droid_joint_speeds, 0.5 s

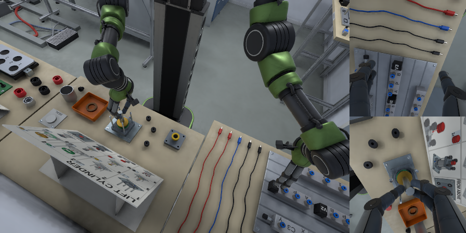R joints -25 11 81 21 -113 48, 467 -20 118, 18 -6 -98, 93 -31 19, 12, tips 0 -14 146, 12 15 146, -12 14 147. L joints 41 32 51 -27 -113 -45, 442 594 139, 0 0 -100, -100 0 0, 126, tips 0 75 145, 12 -74 147, -12 -74 147. Torso joints 845. Base. Camera 807 267 726, -56 -12 -82, -35 93 10

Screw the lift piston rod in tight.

[0.03, -0.07, 0.06, 0.26, 0.57, 1.17, 1.00, 0.000, 0.025, -0.014, 0.000, -0.018, -0.007, 0.000, -0.019, -0.009, 0.00, 0.00, 0.00, 0.00, 0.00, 0.00, 0.00, 0.000, 0.000, 0.000, 0.000, 0.000, 0.000, 0.000, 0.000, 0.000, 0.000, 0.000, 0.000, 0.000]
